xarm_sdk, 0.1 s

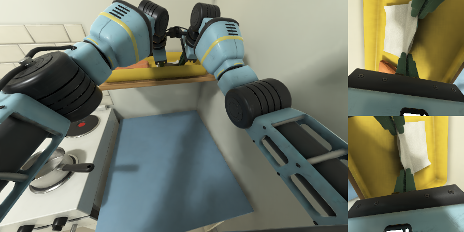R 744 -69 1238, 57 26 -78, 78 14 61, 3. L 732 27 1237, 62 -4 -79, -78 -12 -61, 4. Base. Head -3 40. Camera 154 -4 1402, 76 -4 -64, -5 -100 0
right.set_servo_cartesian([744.1, -68.5, 1238.0, 141.9, -7.3, 105.8])
right.set_gripper_position(20)
left.set_servo_cartesian([732.4, 26.6, 1236.5, -142.3, -6.2, -85.9])
left.set_gripper_position(29)
base.move(0.0, 0.0, 0.0)
head.move(-2.8, 40.1)

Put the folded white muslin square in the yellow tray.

right.set_servo_cartesian([735.6, -70.0, 1228.4, 145.4, -8.0, 105.3])
right.set_gripper_position(5)
left.set_servo_cartesian([724.9, 25.0, 1226.0, -145.8, -6.3, -85.6])
left.set_gripper_position(9)
